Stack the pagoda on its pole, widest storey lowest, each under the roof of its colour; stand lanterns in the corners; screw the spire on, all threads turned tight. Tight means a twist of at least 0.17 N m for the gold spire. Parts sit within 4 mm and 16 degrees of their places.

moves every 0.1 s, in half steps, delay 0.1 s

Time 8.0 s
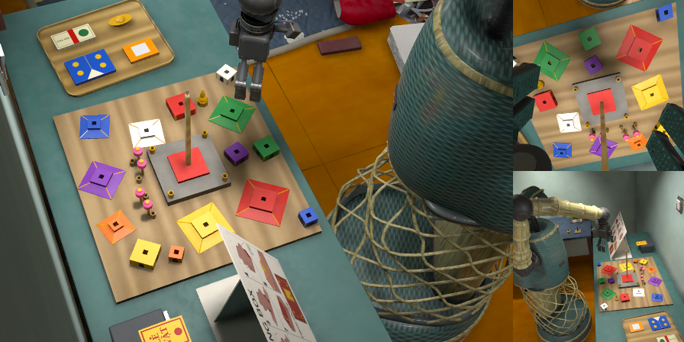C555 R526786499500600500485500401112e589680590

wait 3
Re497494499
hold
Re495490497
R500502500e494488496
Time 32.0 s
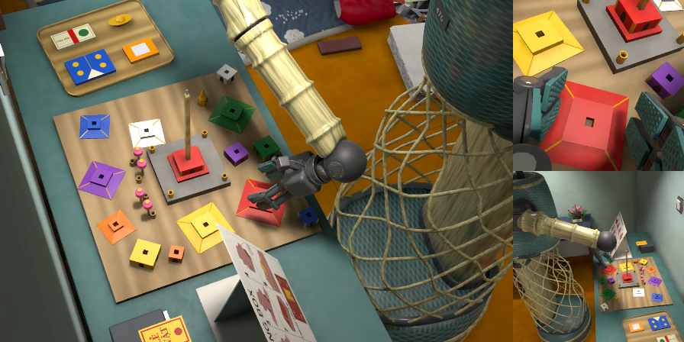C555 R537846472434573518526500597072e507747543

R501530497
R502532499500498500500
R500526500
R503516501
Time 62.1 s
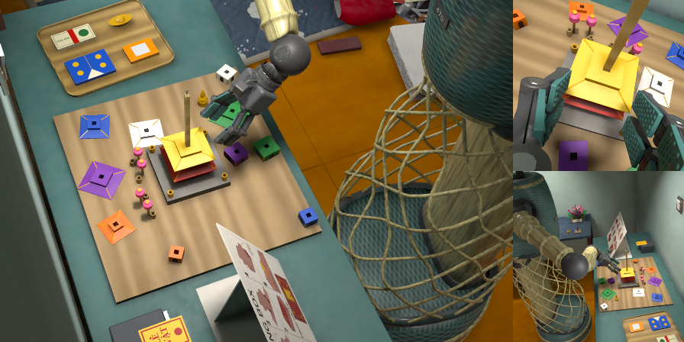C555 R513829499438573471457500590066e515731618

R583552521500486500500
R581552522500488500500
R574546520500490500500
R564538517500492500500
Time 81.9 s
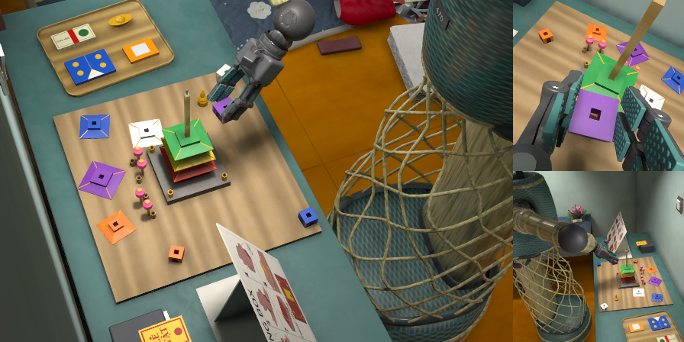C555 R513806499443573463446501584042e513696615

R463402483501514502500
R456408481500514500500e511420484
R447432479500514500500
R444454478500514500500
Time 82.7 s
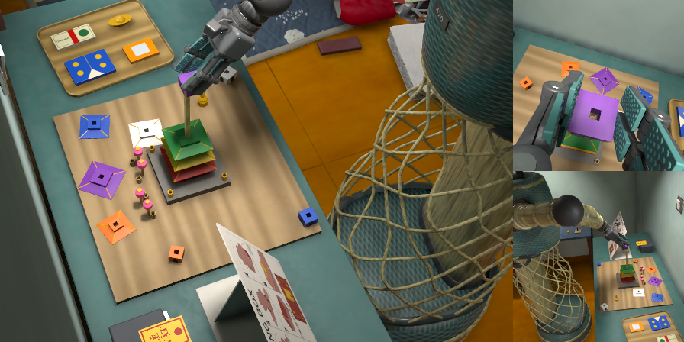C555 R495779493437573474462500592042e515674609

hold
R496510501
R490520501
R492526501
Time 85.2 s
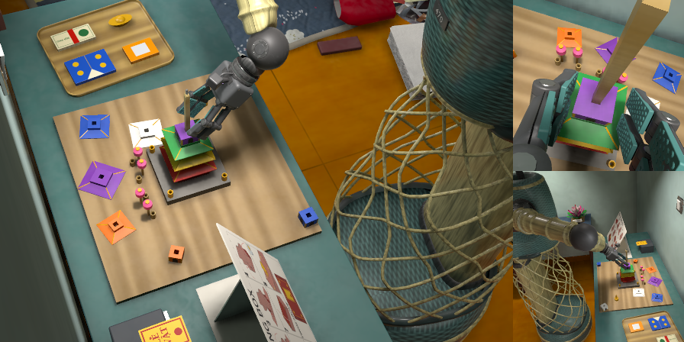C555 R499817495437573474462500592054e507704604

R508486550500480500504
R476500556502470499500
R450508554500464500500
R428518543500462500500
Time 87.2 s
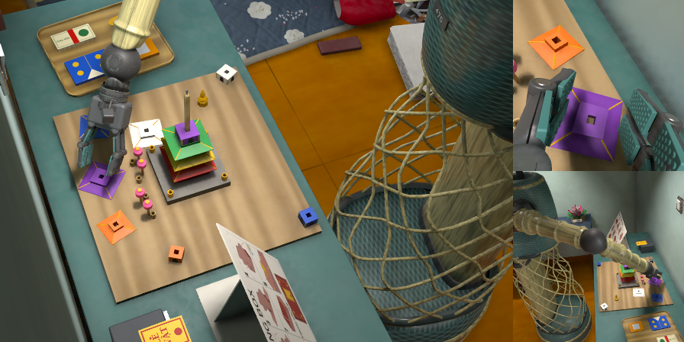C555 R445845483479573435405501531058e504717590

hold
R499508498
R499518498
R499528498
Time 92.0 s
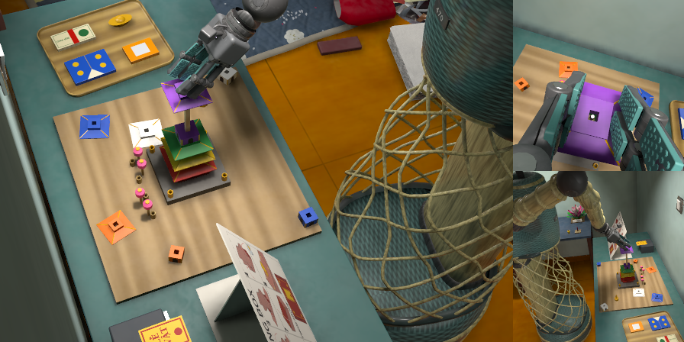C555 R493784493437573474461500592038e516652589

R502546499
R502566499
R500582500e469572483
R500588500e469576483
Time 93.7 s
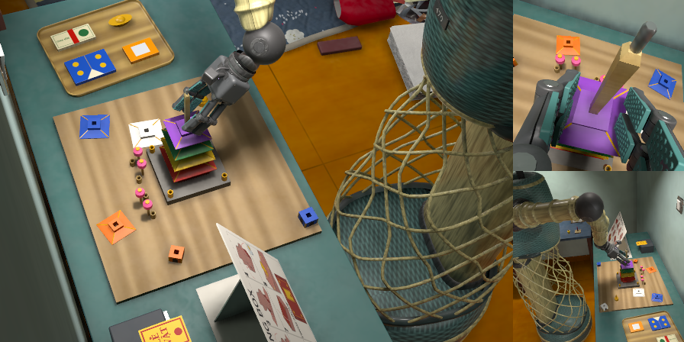C555 R496813494437573474462500593049e506680584

R549484541500492500500
R537508555500486500500e514500554
R524530574500480500500e519514578
R517546585500478500500
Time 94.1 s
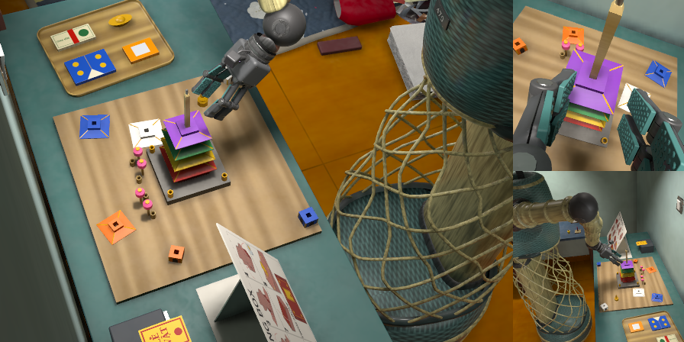C555 R506809503438573470457500590056e508678593

R513554591500478500500
R509556592502478499500
R508558590502480499500e537528595
R510558587500482500500e543534593
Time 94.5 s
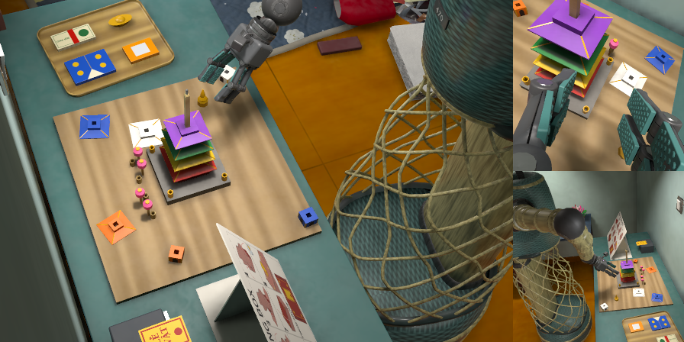C555 R509822525445573460441500581056e517686621

R512556589500482500500e550534595
R511554591500482500500e556532593
R513552591500482500500
R514552588502484499500
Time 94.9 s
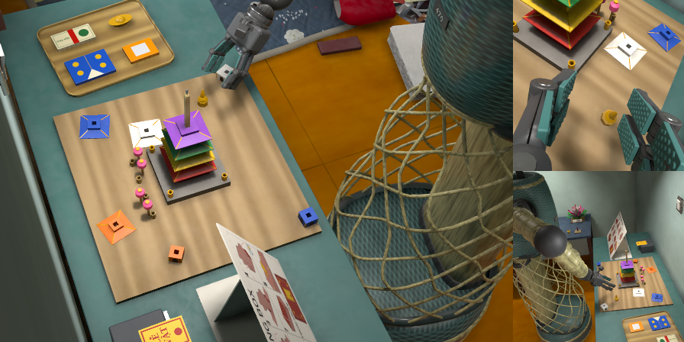C555 R511833542450573453431500573056e525692636

R513546580502486499500
R512538570500488500500
R508528550500490500500
R505516528e525510525
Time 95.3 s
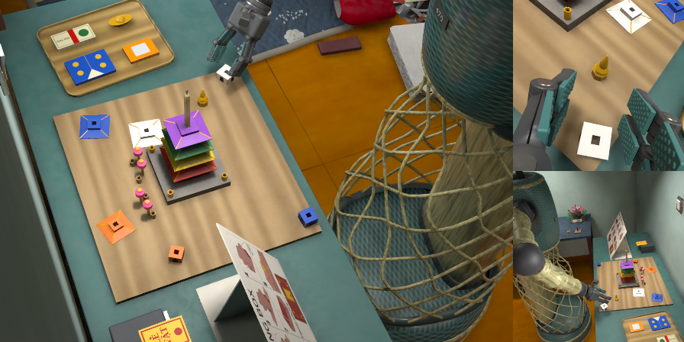C555 R514843560456573448424500564056e541700655

R502506512502498499500e506498506
Re500496500
hold
hold
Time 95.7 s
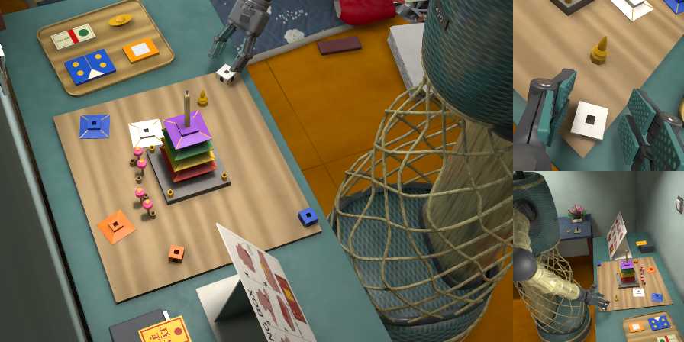C555 R514845564457573447422500562056e544701658

R499508498
R499520498
R500530500
R500534500e492530494
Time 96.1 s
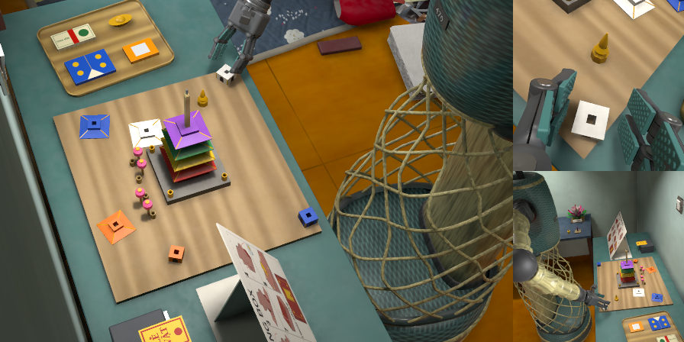C555 R515847564457573447422500562056e543703658

R500528500e489522491
R500518500e494516496
R500508500e499510498
Re500502500
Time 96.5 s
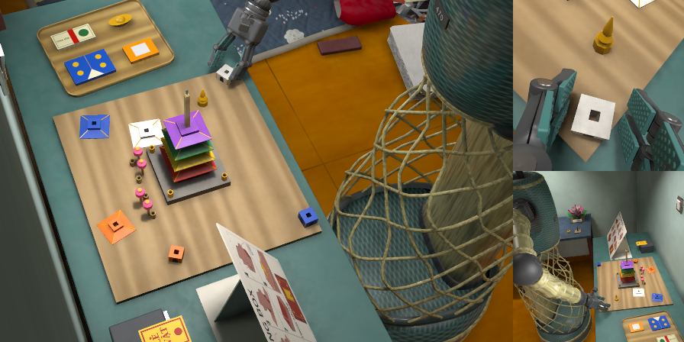C555 R514853564457573447422500562056e542708656

hold
R502500499500500500478
hold
hold
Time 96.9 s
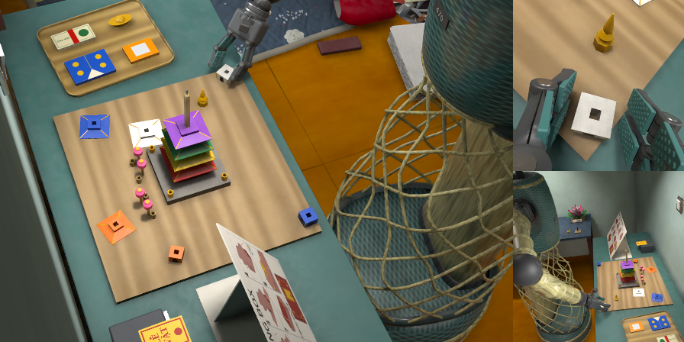C555 R515854564457573447422500562054e542708656

hold
R499500498
hold
hold
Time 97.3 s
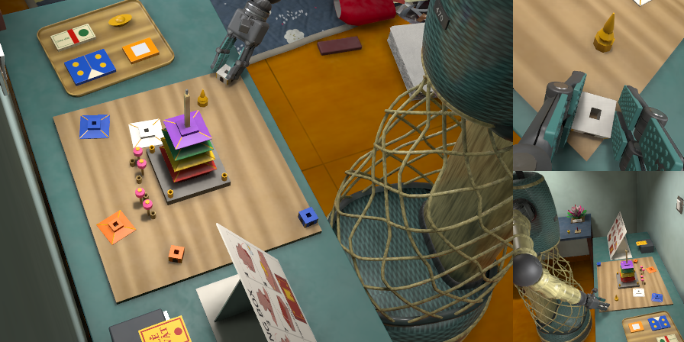C555 R514854564457573447422500562038e542709656

hold
R501482497
R500462494
R495438478500504500500e489448487
R491418459500508500500e472430467
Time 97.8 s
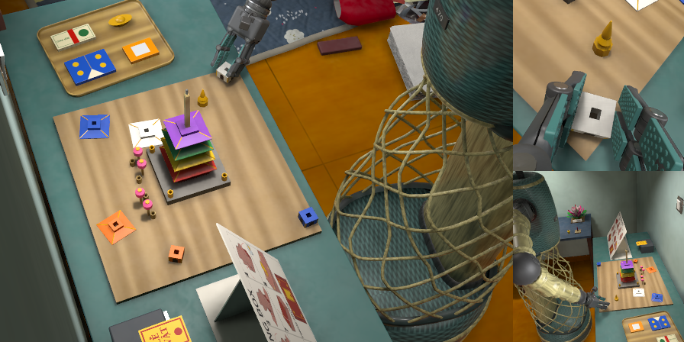C555 R514850563457573447422500562038e543705657

R485412442500512500500e461426452
R485416434500514500500e455430439
R485418429500514500500e452430430
R485420427500514500500e455430426
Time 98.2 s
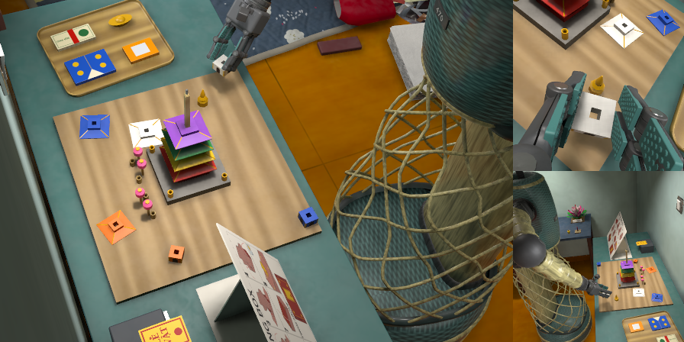C555 R512832553453573450427500569038e535690648

R484420425500514500500e458430423
R484422425500514500500e464432421
R484422425500514500500e469432420
R485424427500514500500e475430418
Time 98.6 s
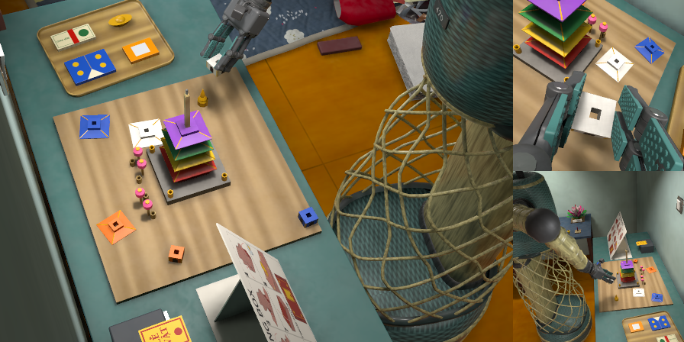C555 R508815537448573456435500576038e526674631

R482424426498514501500e481428416
R483424423498512501500e488428411
R481424424500514500500e494426410
R481426422500514500500e499426408
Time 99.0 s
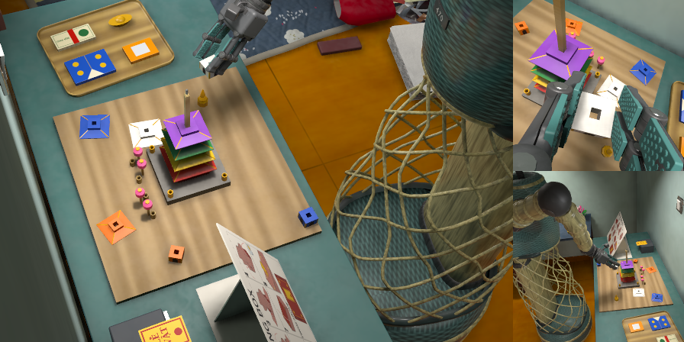C555 R505798521444573461444501583038e522658612

R478430421500514500500e504430404
R476436420501516502500
R473452423500516500500
R471470432500514500500
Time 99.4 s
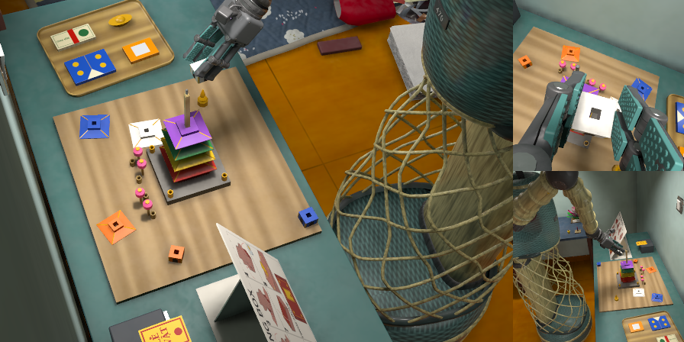C555 R500783504440573468454500589038e522642591

R474486452498510501500
R482498472498506501500
R492502488
R499502498501502502500
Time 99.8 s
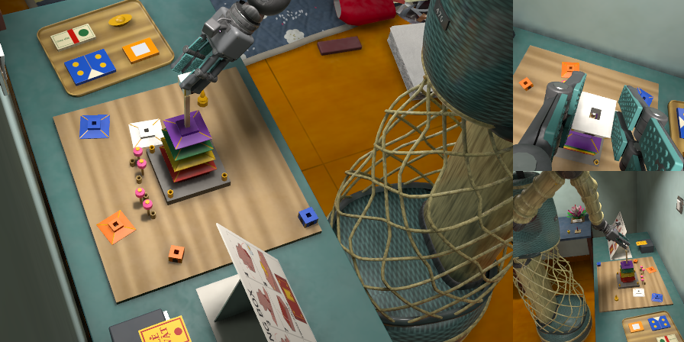C555 R495779493437573473461500592038e522639578

hold
R500500500500500500500
R500500500
Re502494493
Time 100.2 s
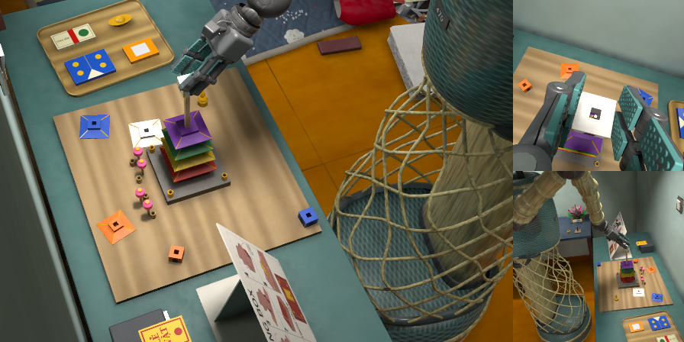C555 R494779492437573474462500592038e521639577

R494506502
R490514503
R492522502
R498524501
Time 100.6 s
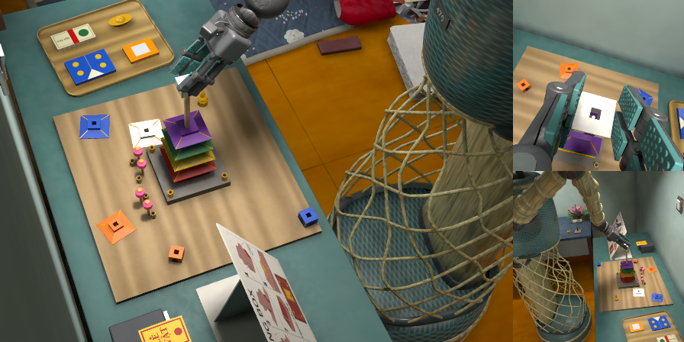C555 R493781493437573474462500592038e521640577

R502526499
R502528499
R500538500
R500554500
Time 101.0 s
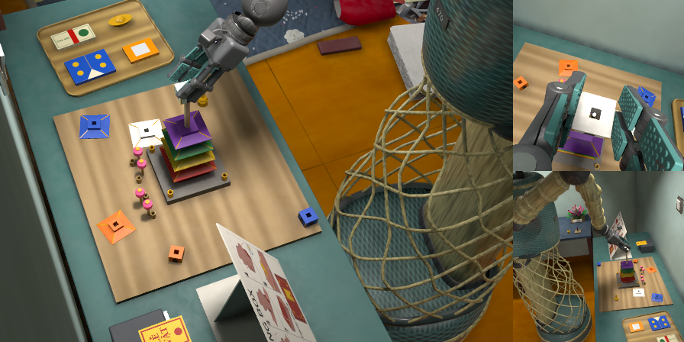C555 R493787493437573474462500592038e517646576

R500572500e467564483
R500580500
R500576500
R500562500
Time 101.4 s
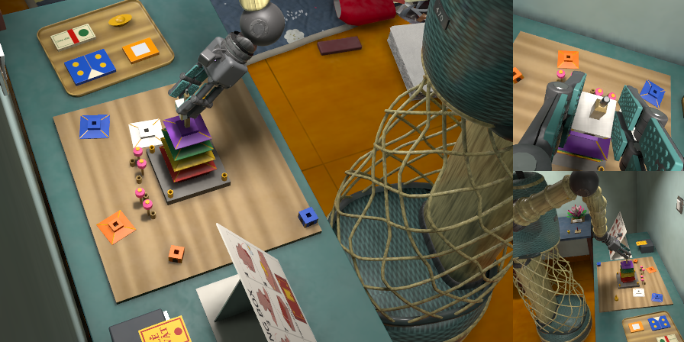C555 R493801493437573474462500592038e510660574

R501542502500500500500
R500524500500500500511e492518490
R500510500e497504490
Re500500494
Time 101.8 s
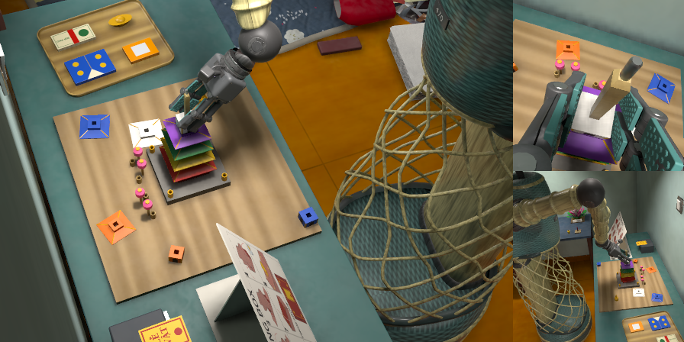C555 R493811493437573473462500592042e507670572

hold
hold
hold
hold
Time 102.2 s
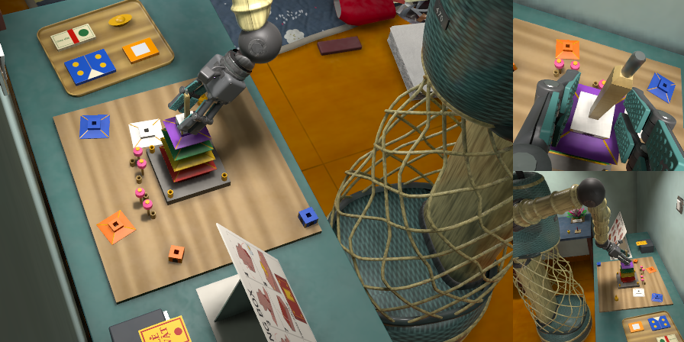C555 R493812493437573474462500592049e507670571

R515490506
R529482512
R544472519
R550468526
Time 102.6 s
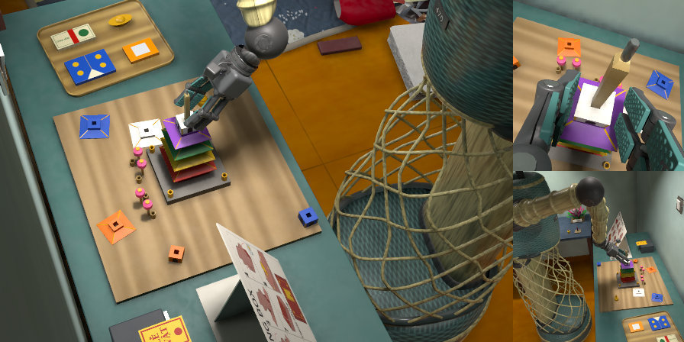C555 R497809495437573474462500592049e507668573

R532478540500502500500
R507494554502506499504e509490541
R476514567500508500500e507502554
R452534572500508500500e505520559
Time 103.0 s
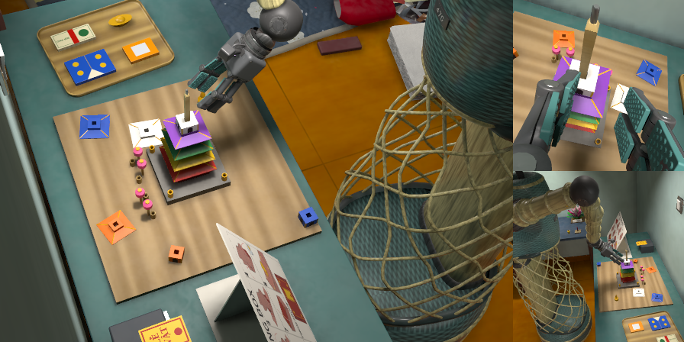C555 R502806505436573476464500593052e509665581

R438552562500508500500e498538545
R431564546500508500500
R430574525502508499500
R431580514502508499500
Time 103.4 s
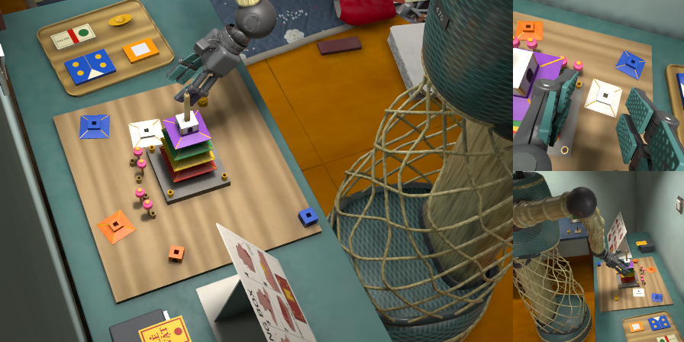C555 R488818517435573479470500595053e509672591

R435582502500506500500e480570483
R439582499e481570475
R444576495500504500500
R451568493
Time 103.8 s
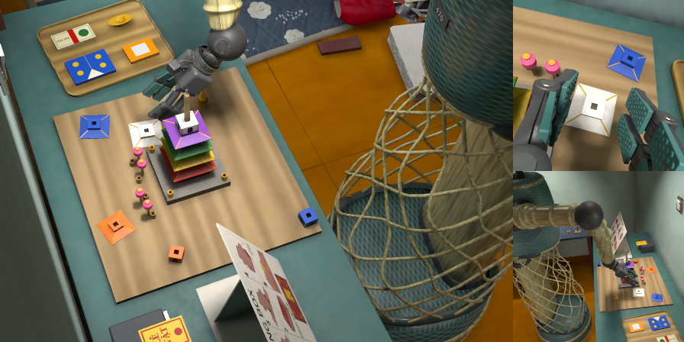C555 R474836518434573482474500596053e505687588

R468546492
R484528495
R493510498
R497502499
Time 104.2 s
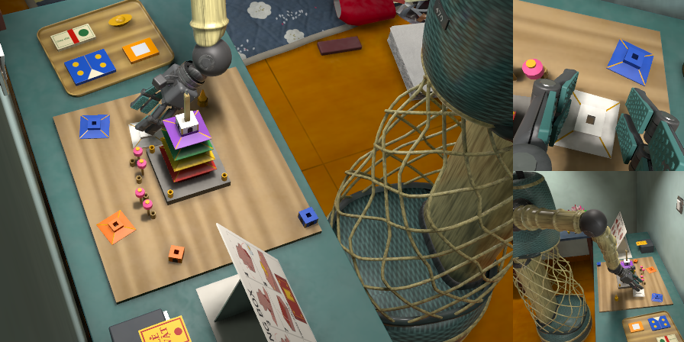C555 R467845517434573483475500597053e503697585

hold
hold
R502508499
R503518501
R503526501e497522490
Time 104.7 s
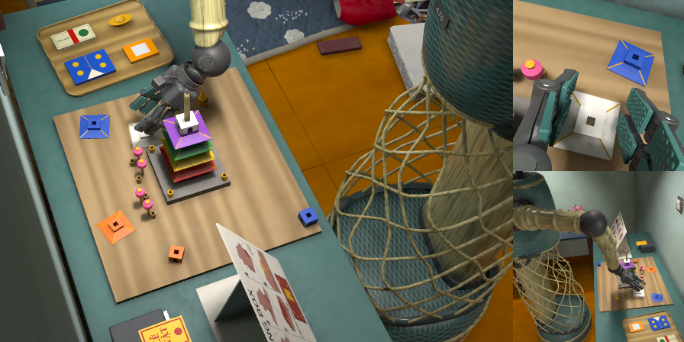C555 R467846517434573483475500597053e503698585

R500530500
R499524498
R500516500
R500506500
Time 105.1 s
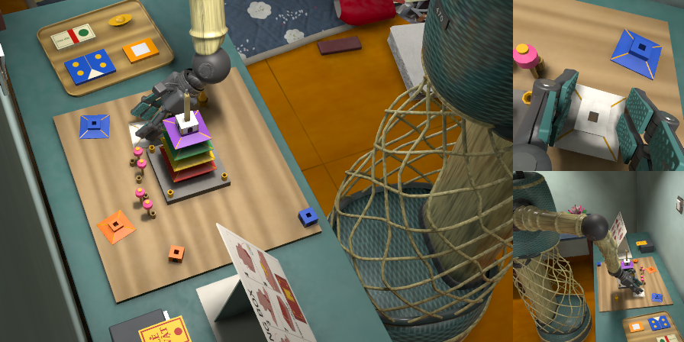C555 R467852517434573483475500597053e502703583

hold
R502500499500500500479
hold
R500500500
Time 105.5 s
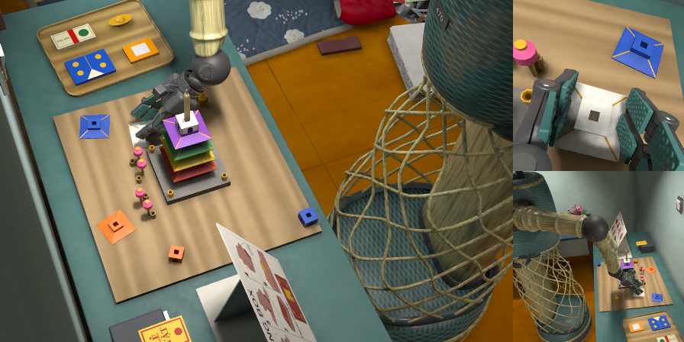C555 R467853517434573483475500597053e502704583

hold
hold
hold
R500484500
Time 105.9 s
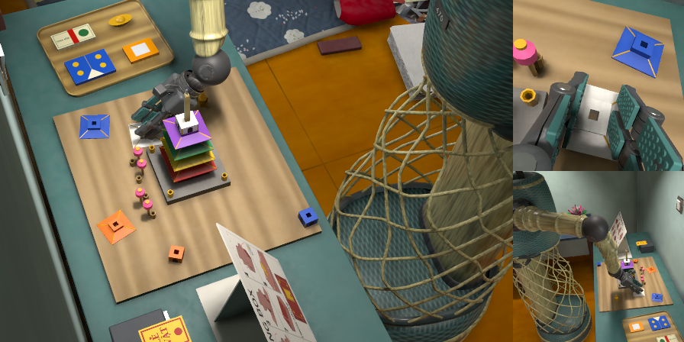C555 R467853517434573483475500597033e502704583

R502464499
R505434496e506444504
R508412493e509420510
R512400492500498500500e514408510
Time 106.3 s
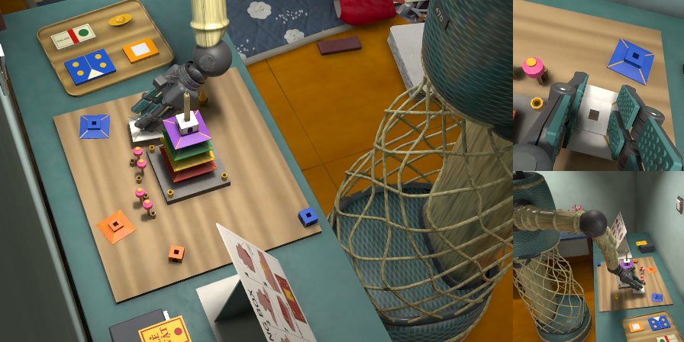C555 R468843517434573482474500597033e503697585

R518398490500496500500e518406509
R519400487500496500500e521408508
R521398487500496500500e526406508
R523398486500496500500e530406507
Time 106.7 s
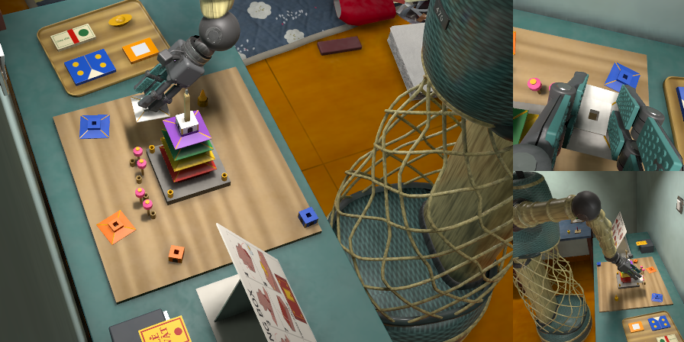C555 R472821515435573481472500596033e507677587

R524398484500496500500e534406501
R528400482500496500500e537408498
R529402480500496500500e541410497
R530402476500494500500e544410492
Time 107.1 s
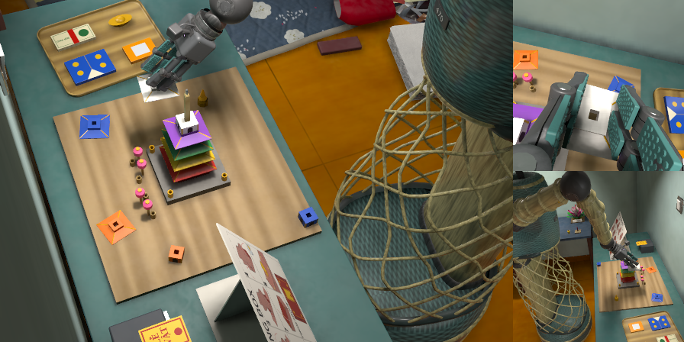C555 R478799512435573479469500595033e514657588

R534408470500494500500
R539420460500494500500
R544438448502494499500
R544466441502494499500e514464445
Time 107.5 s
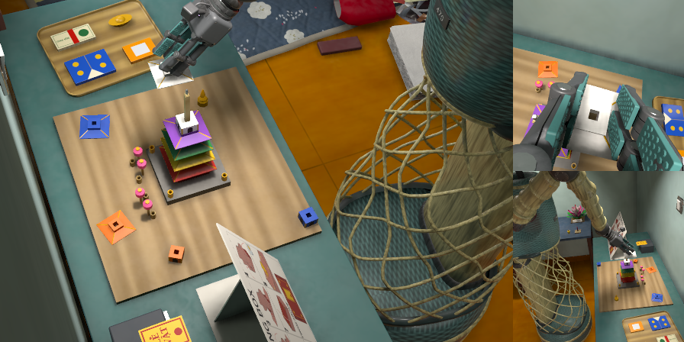C555 R486780504436573476465500594033e523639586

R541492440500496500500e498488444
R529502455
R517506474500498500500
R509504489
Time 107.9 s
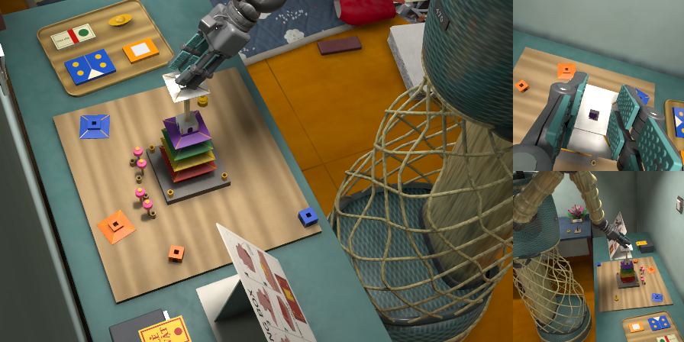C555 R493778494437573475463500593033e524634575

R503502497
hold
hold
R496508501
R495518504
